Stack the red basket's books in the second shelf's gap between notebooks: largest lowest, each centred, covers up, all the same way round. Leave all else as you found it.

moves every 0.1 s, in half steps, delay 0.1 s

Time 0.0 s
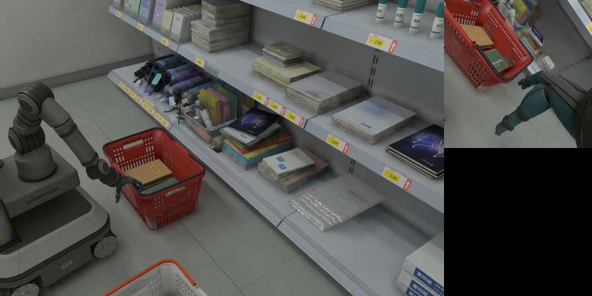C534 R408763557500600500571500570081t513490603i518589604m503590605e353648541

hold
B501497499
B504487495
B509475490
B513462486
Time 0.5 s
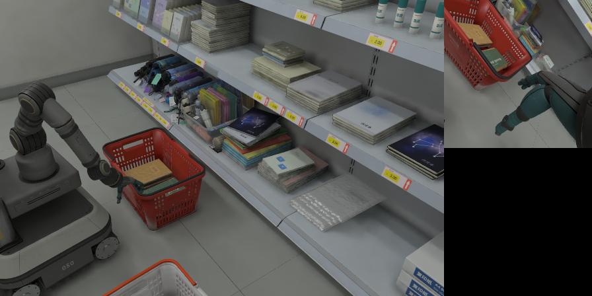C534 R415762552500600500573500569081t513490603i518589604m503590605e357648538

B517453482
B519445479
B520440477
B520438476
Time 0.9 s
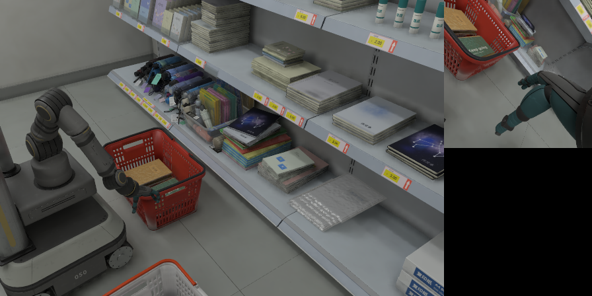C534 R433763536500600500576500565081t513490603i518589604m503590605e377648524

B520440477
B519445479
B516451481
B513460484
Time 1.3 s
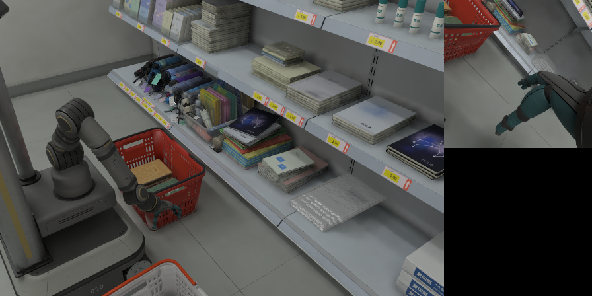C534 R454763517500600500580500560081t513490603i518589604m503590605e397648508

B510472489
B506485494
hold
hold
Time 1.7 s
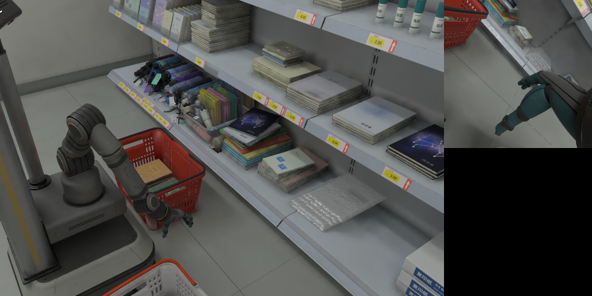C534 R461763510500600500581500558081t513490603i518589604m503590605e403648503

hold
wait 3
R500502504500500502500
R498506508500500506500
R494510516500500510500
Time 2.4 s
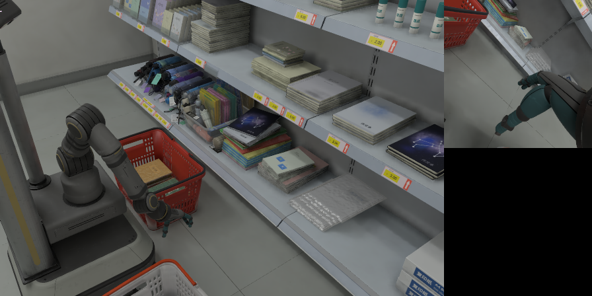C534 R460763511499600500581501558081t513490603i518589604m503590605e404648503

R492514522498500514500
R491518528498500518500
R489524532496500522500
R487526536493500526500
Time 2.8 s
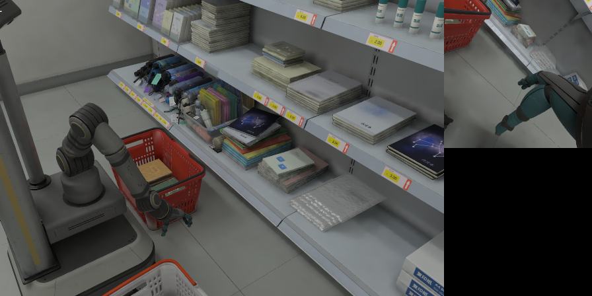C534 R459765514492600500581507558081t513490603i518589604m503590605e407648505

R487528540491500528500
R487530542487502528500
R489530542483504528500
R491530542477504526500e541506567
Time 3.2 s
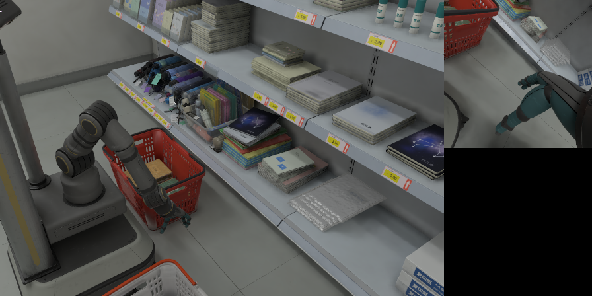C534 R456770520477597494579522557081t513490603i518589604m503590605e413649513

R497526542472506521500e538508575
R505522544470506515500e532508583
R515518546468508509500e528508593
R523514552468508501500e520508600
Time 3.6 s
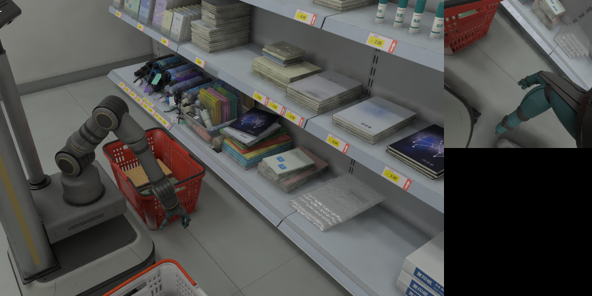C534 R456774527465591480577540549081t513490603i518589604m503590605e419651525

R525508558468506495500e510508606
R523504564472504489500e498506610
R521498570474502485500e484506612
R520492576480500480500e472504613
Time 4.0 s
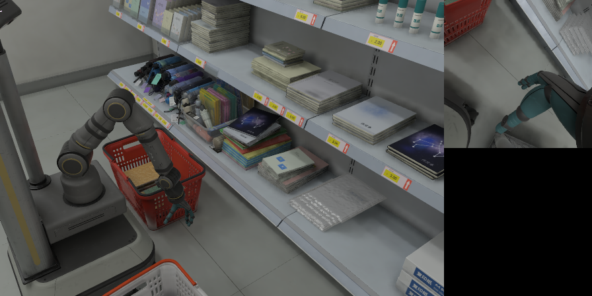C534 R459775536468588466580545540081t513490603i518589604m503590605e419652542

R522486586483498474500e460504609
R522478596489496472500e448502605
R520474608495494470500e438502599
R514470616503492470500
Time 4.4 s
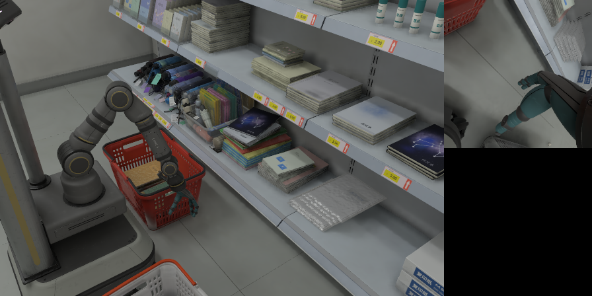C534 R463773547479589459585538538081t513490603i518589604m503590605e412652559

R507466624509490470500
R499464628513490472500e415502574
R489462632518488476500e411502566
R479462630520486480500e409504554
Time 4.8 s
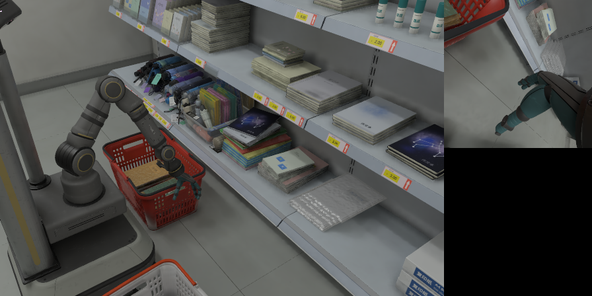C534 R464767569498593463587520544081t513490603i518589604m503590605e400653571

R471460629522486484500e409502544
R462462623524486488500e413502532
R456462613522488492500e416502524
R452466603522488496500e422502516
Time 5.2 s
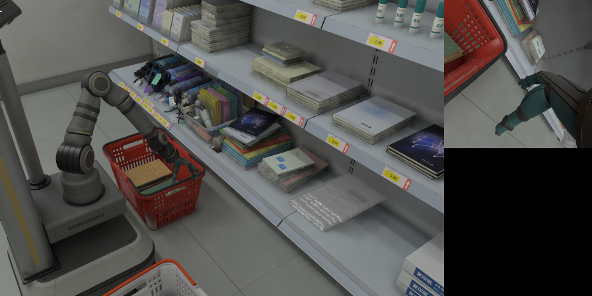C534 R459761589508596474585507553081t513490603i518589604m503590605e386653576

R452468591520490498500e428502511
R452472579518490500500e436502505
R455476567514492500500e444502503
R461480555512494502500e454500501
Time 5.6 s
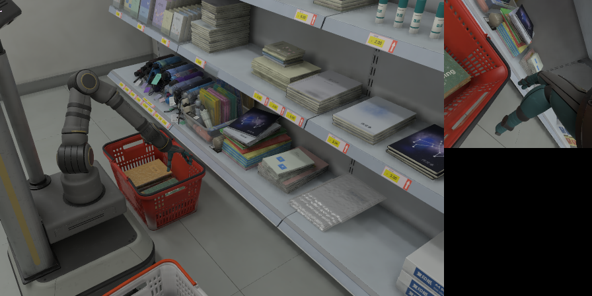C534 R451757603510598484582501558081t513490603i518589604m503590605e375653578

R469482543510496502500e464500499
R477486530508496502500
R484492518
R492496510
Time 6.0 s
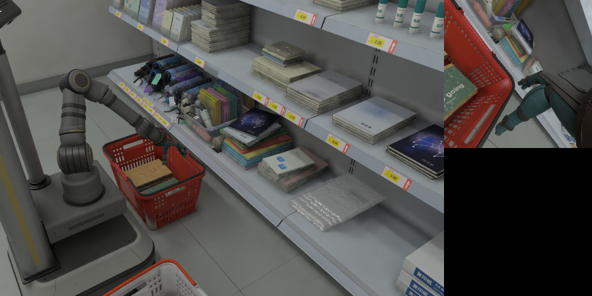C534 R447754609509599489580499560081t513490603i518589604m503590605e371653577

hold
hold
hold
hold
R500504498
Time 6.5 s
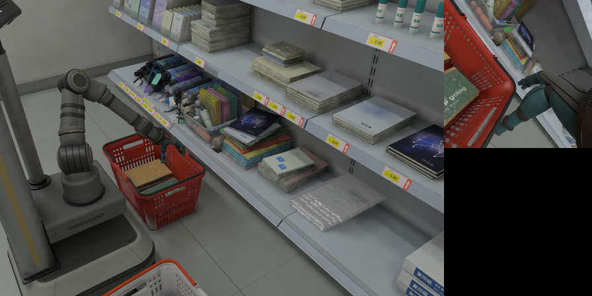C534 R446754609509599490580499560081t513490603i518589604m503590605e371653577

R500518498e496522504
R500538500e494540506
R500554500e496556506
R500558500e498558502
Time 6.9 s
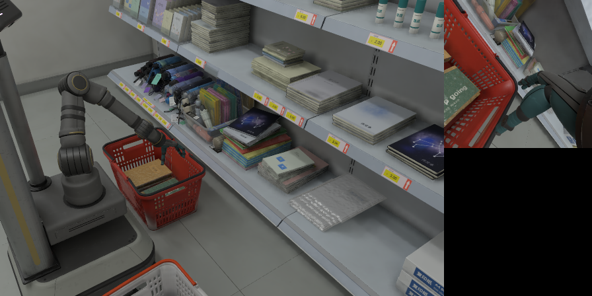C534 R446759609509599489580499560081t513490603i518589604m503590605e370658578

R500548500e504548492
R502530500e504530490
Re504514492
hold
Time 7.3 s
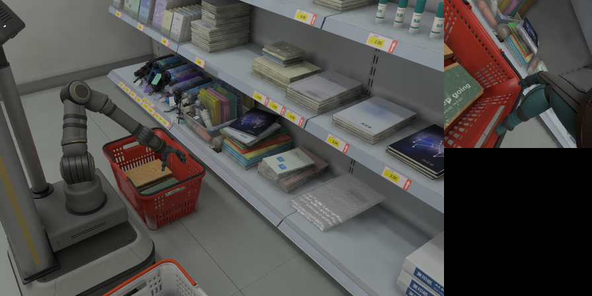C534 R447765609509599490580499560081t513490603i518589604m503590605e370664577

hold
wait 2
Ri499500500m500490501
Ri497500500m500463490
Ri496500500m501451469
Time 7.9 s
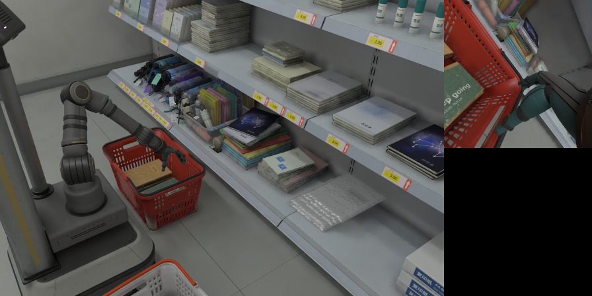C534 R447765609509599489580499560074t513490603i516589604m503563601e370664577

Ri496500500m502464462
Rm501484471
hold
Rm500498494
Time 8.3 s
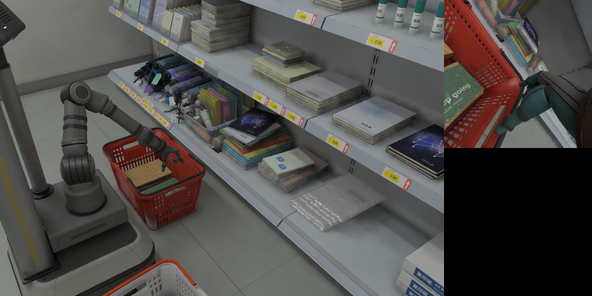C534 R447765609509599489580499560060t513490603i513588604m505537566e370664577

Rm500499496
R500510498
R502530494
R504554488
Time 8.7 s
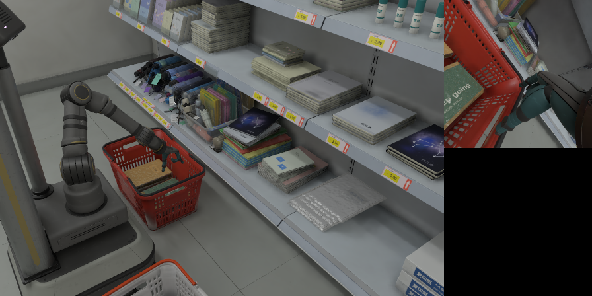C534 R447768609509599489580499560060t513489603i513588604m505536563e369666579

R508572486
R508578484
R510580482
R510570480
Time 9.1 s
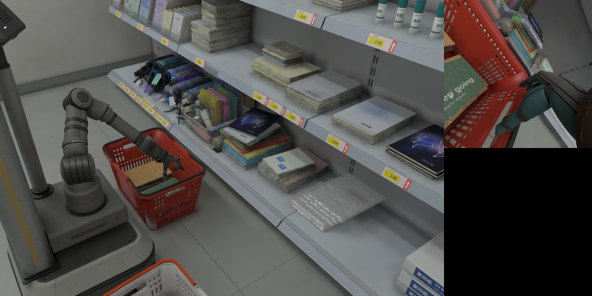C534 R448780606509599489580499560060t513489603i513588604m505536563e366679589

R514552478
R515532474e500550522
R519518472e504536516
R523510468e512526512
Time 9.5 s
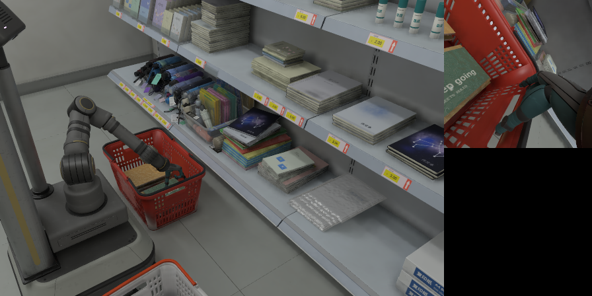C534 R450785603509599489580499560060t513489603i513588604m505536563e366689593

R531506461e522522512
R541502453500500498500
R555500437498500496500
R565502425496502496500t497501500
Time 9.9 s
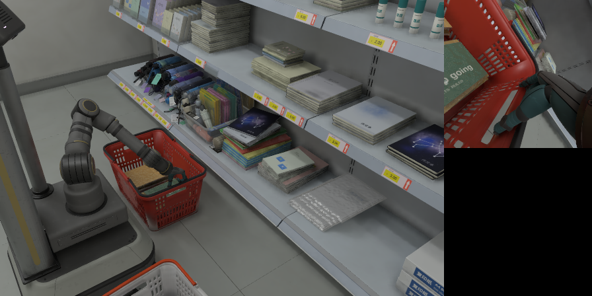C534 R455786597510599489580498561060t515489603i513588604m504536562e370692595

R566500421t496501500e564530509
R568500421496502498500m501501500e566530507
R568500421t495501500e572532503
R570500421496500498500m501501501e578532498
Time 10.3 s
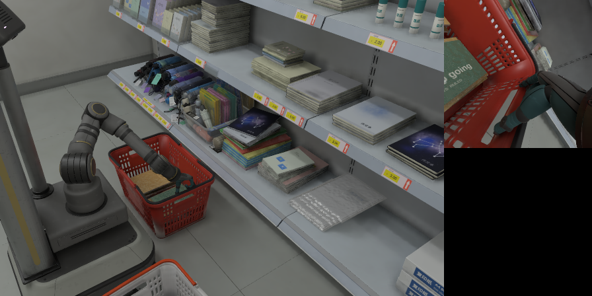C534 R465786586511599487580499560061t515489603i513588604m505537562e380696596

R568500421t495502500e580528494
R568500421496500498500e580528490
R568500421e580528486
R568500419496502498500t495501500e578528482
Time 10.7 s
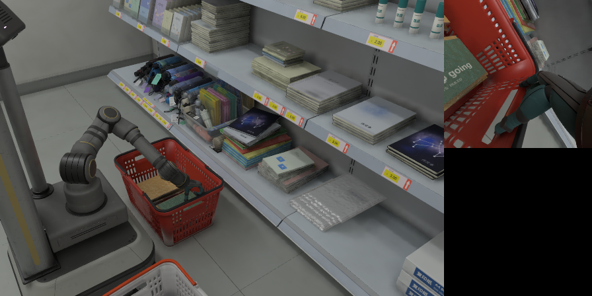C534 R477786573512598485579499561060t514489603i513588604m505537563e391701595

R568500419e578528478
R568500419496502496500t494501500
R568500421i500502499
R568500421
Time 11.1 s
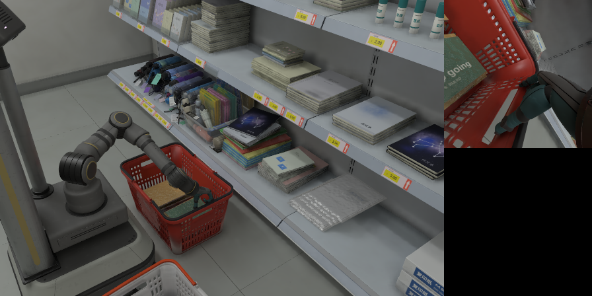C534 R487786562514598484580499560060t514489603i513587604m505537563e403705592

R568498421498500498500e575524460
R570498421496500496500i499503499
R568500421t494502499i499504498
R568500421m500499500
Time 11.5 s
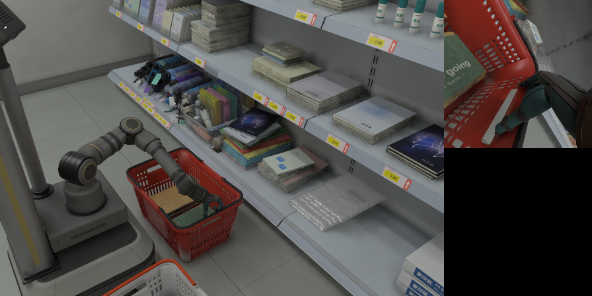C534 R496786552515597483579499561060t513489603i513588604m505537563e414708586

R568498421496502498500e567522445
R568498421496502496500t492502500e565522443
R568498421t494502500i499504499
R568498421496500496500t494502499
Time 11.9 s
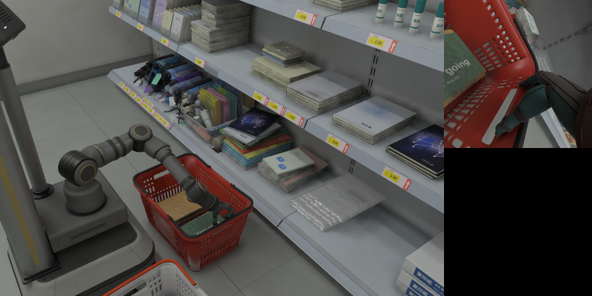C534 R507786541516597481580499560060t513490603i514588604m505536563e424711577

R568498419496500496500t492502499i498504498e553524431
R568498419496500496500t493502499
R568498421496500496500m500500499
R568498421496500496500t494502499
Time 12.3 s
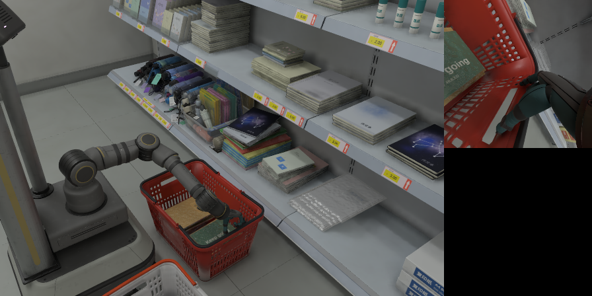C534 R517786529517596480579499561060t512491603i514591603m505536563e432715566

R568498421i497500500
R566498421496502496500t498501499i497499500m500501500
R563498427496502496500e530524409
R555498437496502496500t499501500i496498501
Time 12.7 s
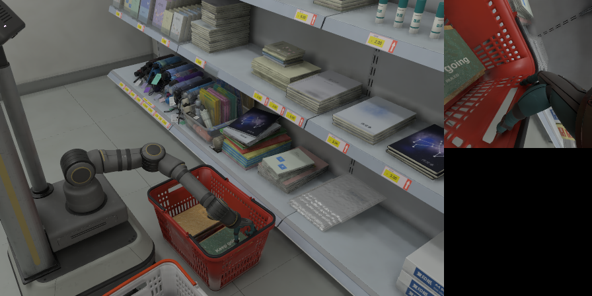C534 R527786518518596478579499561061t513491602i514592603m505537562e438717552

R541498449t501502500
R531498461t497504501i496497501
R523498472t498503500i496497500
R518498478498502498500t495503500i495497500
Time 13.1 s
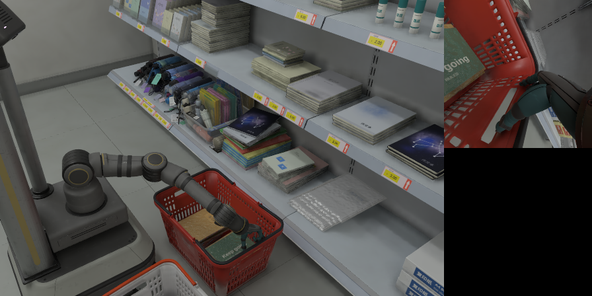C534 R533786512519596477579499561059t514492602i514591603m505537562e440720543

R512498484t497502500m500499501
R504492494t496502500i495496501
R492482508
R484464520i495496501
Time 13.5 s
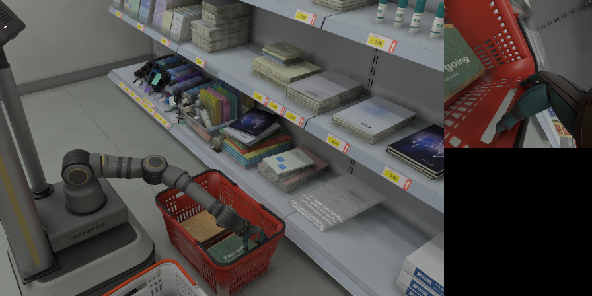C534 R533786511519595477579499561057t513493602i512589604m505536563e440720543

R481440526m500500499
R477418530498500500500t501497501i501500500
R467400529498498502500t501496501i503502500e483448564
R445404529498494506500i503502500
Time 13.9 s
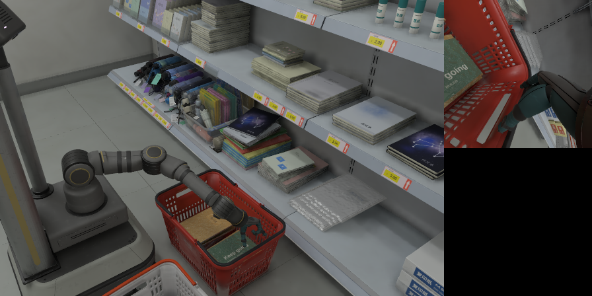C534 R529772516519595476579499561059t512490603i511587604m505536562e439713552

R415432530496490510500t499499500
R387464530494484514500t501499500
R369488531494482516500i501501500
R361500529492480516500e450478579
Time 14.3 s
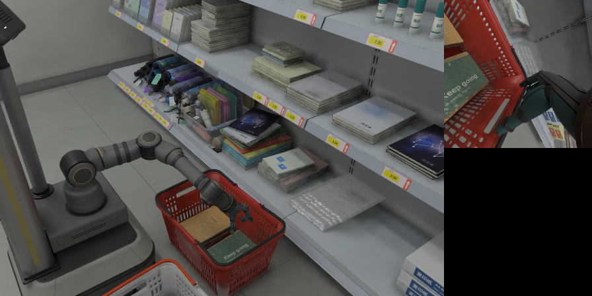C534 R514766520516595475575505566060t512489603i512589604m505536562e433706565

R359506529492480518500e447484573
R361508529492480518500e445490569
R365508527494480518500e445490563
R374508525494482516500e449492553
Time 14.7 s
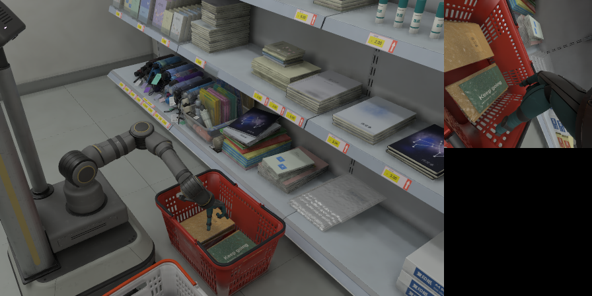C534 R492767524511595472567514573061t512489603i513589604m505536562e424703576

R392506520494484514500e455494543
R418504516496488512500e465498533
R450502509e480498516
hold
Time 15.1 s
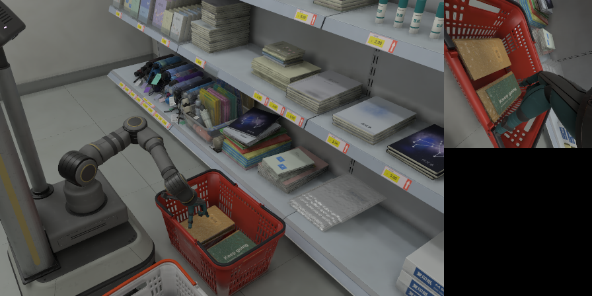C534 R477768527507595471560519578061t512489603i513589604m505536562e418703582

hold
hold
hold
hold
B506494505
